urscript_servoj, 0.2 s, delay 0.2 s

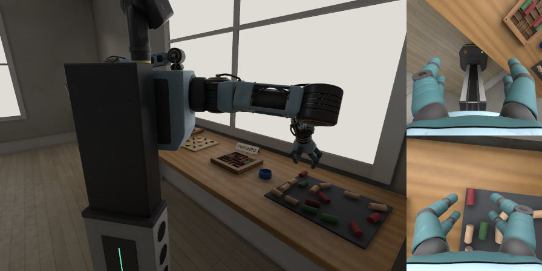R joints 90 113 -112 111 -119 45 -47, 364 -593 899, 42 -26 -87, -54 -84 0, 55, tips 19 -36 131, 19 36 131, -19 36 131, -19 -36 131. L joints 105 17 -81 103 -73 99 -2, 369 -8 1122, 0 0 -100, 0 -100 0, 112, tips 19 66 131, 19 -66 131, -19 -66 131, -19 66 131. Torso joints 723. Base. Camera -580 -334 1283, 93 20 -29, 21 -98 0
servoj([1.5767, 1.9779, -1.9529, 1.9287, -2.0752, 0.7932, -0.8280]) # right
rq_move(130) # right
set_thumb([0.019, -0.036, 0.131]) # right
set_index([0.019, 0.036, 0.131]) # right
set_middle([-0.019, 0.036, 0.131]) # right
set_ring([-0.019, -0.036, 0.131]) # right
servoj([1.8358, 0.3020, -1.4195, 1.7916, -1.2696, 1.7338, -0.0370]) # left
rq_move(0) # left
set_thumb([0.019, 0.066, 0.131]) # left
set_index([0.019, -0.066, 0.131]) # left
set_middle([-0.019, -0.066, 0.131]) # left
set_ring([-0.019, 0.066, 0.131]) # left
set_torso([0.723])
set_base([0.000, 0.000, 0.0000])

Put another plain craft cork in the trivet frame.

servoj([1.5945, 2.0991, -1.9482, 1.6738, -1.7128, 0.7012, -1.3992]) # right
rq_move(129) # right
set_ring([-0.019, -0.035, 0.131]) # right
servoj([1.8349, 0.3019, -1.4209, 1.7918, -1.2714, 1.7329, -0.0373]) # left
